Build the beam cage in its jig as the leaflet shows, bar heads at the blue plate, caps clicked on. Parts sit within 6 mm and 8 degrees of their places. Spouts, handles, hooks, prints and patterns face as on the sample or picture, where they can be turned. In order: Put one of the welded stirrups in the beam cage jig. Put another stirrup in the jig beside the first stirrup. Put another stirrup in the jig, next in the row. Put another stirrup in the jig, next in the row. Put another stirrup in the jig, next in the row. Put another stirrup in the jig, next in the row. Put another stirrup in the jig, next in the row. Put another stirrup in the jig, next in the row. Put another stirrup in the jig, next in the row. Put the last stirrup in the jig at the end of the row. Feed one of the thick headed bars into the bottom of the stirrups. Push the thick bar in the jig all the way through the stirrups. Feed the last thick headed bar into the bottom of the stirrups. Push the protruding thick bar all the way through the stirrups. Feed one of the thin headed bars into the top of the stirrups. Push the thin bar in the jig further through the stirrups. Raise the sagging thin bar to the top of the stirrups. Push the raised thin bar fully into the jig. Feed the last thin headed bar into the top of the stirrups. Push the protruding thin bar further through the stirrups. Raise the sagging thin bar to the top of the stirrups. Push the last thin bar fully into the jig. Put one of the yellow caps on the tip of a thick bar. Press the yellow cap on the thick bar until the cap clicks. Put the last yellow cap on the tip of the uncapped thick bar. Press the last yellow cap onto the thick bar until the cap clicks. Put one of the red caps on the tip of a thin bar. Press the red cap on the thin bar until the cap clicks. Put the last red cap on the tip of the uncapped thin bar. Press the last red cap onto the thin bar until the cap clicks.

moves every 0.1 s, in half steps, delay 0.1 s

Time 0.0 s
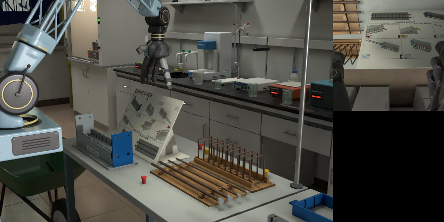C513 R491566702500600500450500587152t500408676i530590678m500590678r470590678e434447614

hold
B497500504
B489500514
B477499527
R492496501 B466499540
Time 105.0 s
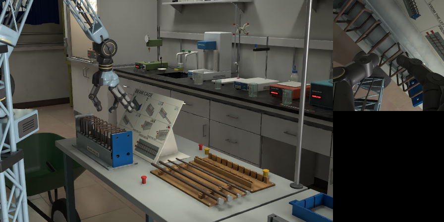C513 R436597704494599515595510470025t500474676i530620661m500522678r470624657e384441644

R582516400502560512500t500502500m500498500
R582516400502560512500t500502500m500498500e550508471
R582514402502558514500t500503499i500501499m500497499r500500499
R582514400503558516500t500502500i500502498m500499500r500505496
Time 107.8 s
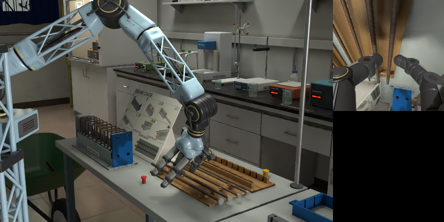C513 R518633606487591540417512445019t500477676i530625657m500520678r470625657e454489619

R502536500
R500532500
R500526500
R500516498
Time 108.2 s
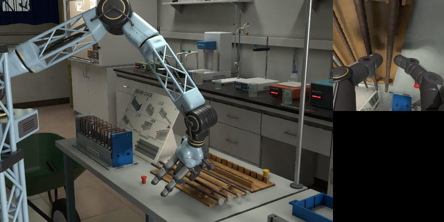C513 R518642607487591540417512445019t500477676i530625657m500520678r470625657e457496619

hold
hold
hold
Rt500502501m500495500
Rt500504501m500494500
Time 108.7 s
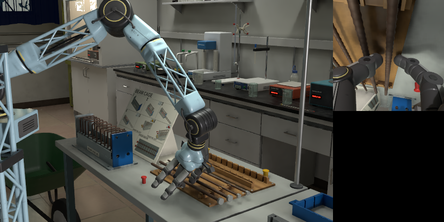C513 R518643606487591540417512445018t500478676i530625657m500519679r470625657e458496618

Rt500504500m500494499
Rt500506500m500494500
Rt500506500m500499500
hold
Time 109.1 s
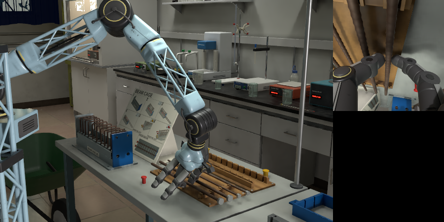C513 R518643606487591540417512445009t500483676i530625657m500515679r470625657e458496618

Rt500509496i500497503m500484493r500497503
R498500500t500518491i500493506m500468483r500494505
Rt500525486i500493506m500458474r500493506
Ri500492506r500492506
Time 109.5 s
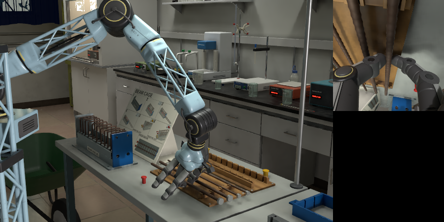C513 R518643606487591540417512445005t500485676i530621661m500514678r470621660e458496618

Rt500525487i500492506m500459475r500492506
R500496500t500524488i500492506r500492506
R500494500i500492505r500492505
R500492500i500492505r500492505
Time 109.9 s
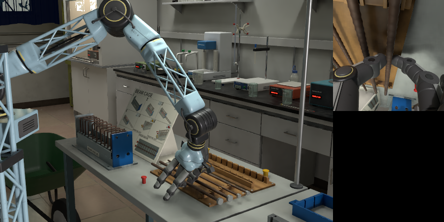C513 R518643606487591540417512445005t500486675i530612667m500514678r470612667e458496618

R500488500i500492505r500492505
R500484500i500492505r500492505
R498478498i500493504r500492505
R495470497500500502500
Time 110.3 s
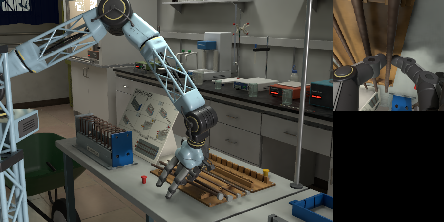C513 R518640606487591540417512445005t500486675i530601674m500514678r470601674e456494619

R491468496501500504500
R484472493501500506500
R474482492500500510500
R466490494500500512500
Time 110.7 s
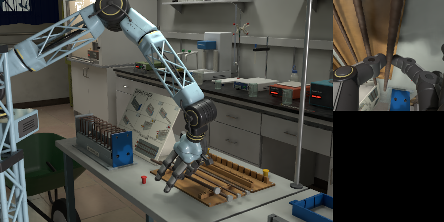C513 R514635605483590540417508445004t500486675i530599675m500514678r470598675e455491619

R463498496500500512500
R460504495500500510500
R465508496499500508500
R472510501499500508500
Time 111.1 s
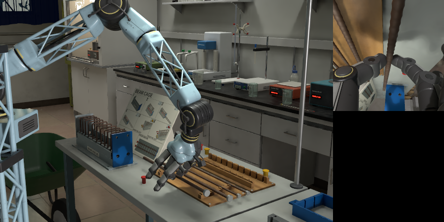C513 R506636604477589539416502445004t500486675i530599675m500514678r470598675e454490620

R480508502
R488504502
R494500501
hold
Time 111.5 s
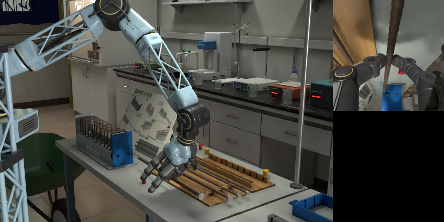C513 R503637604475588539416500445004t500486675i530599675m500514678r470598675e454491620

hold
hold
R484496511
R470496524
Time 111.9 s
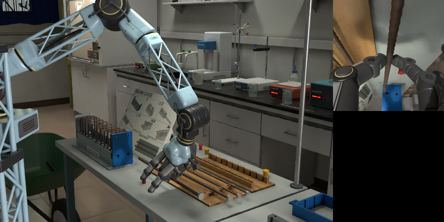C513 R503637605475589539416500445004t500486675i530599675m500514678r470598675e454491620

R463494533
R463494533
R466496528
R472496525
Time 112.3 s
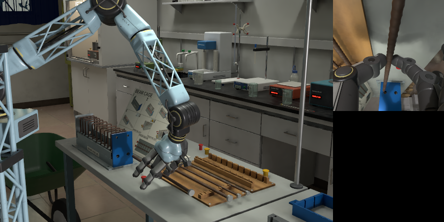C513 R494637612475589539416500445004t500486675i530599675m500514678r470598675e450485625

R480498524
R485498519
R489498516
R490498514
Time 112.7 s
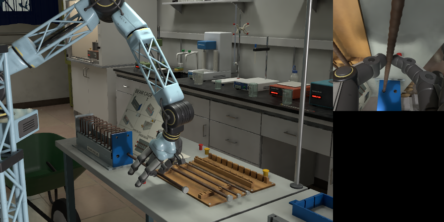C513 R491637616475589539416500445004t500486675i530599675m500514678r470598675e449484627

R494498509
hold
hold
R497496515500496502500
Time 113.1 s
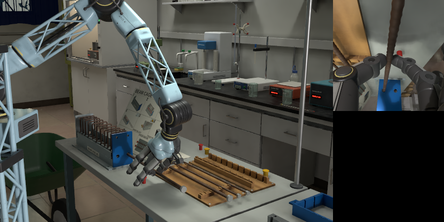C513 R490637618475589539416500445004t500486675i530599675m500514678r470598675e448483628

R493494532500494500500
R491494540500494500500
R487494539500496500500
R476498547500496500500t500523488i500498500m500458474
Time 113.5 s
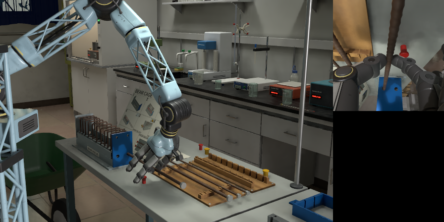C513 R488636624473589538418500442004t500486675i530599675m500514678r470598675e446482631

R464498557
R457498567
R455496567i500497501
R455498567
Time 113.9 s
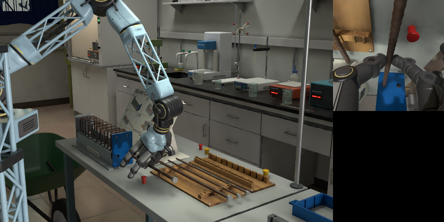C513 R481636637473589537419500441004t500486675i530597675m500513678r470598675e442479637

R453498567
R453498567
R455498567
R455498567502500502500
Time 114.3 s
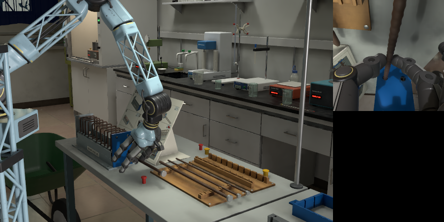C513 R469637654473589537419500441004t500486675i530594676m500513678r470598675e434474646

R457496565
R463496553
R473498539
R485498521
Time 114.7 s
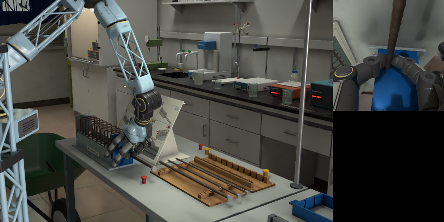C513 R462637665473588538419500441004t500486675i530594676m500513678r470598675e430472650

hold
hold
R498500500500500500500t500518492m500467482
R498500500t500506497m500488495
